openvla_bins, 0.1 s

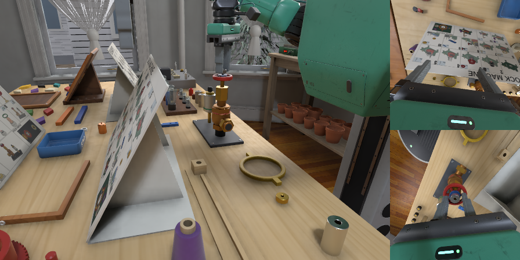R 82 -183 724, 0 92 40, -57 33 -76, 31. L -121 -163 443, 0 92 39, -20 -38 90, 110. Base. Camera 344, 0 -92 -40

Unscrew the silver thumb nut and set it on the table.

128 128 128 129 164 143 73 128 128 128 128 128 128 255 128 128 128
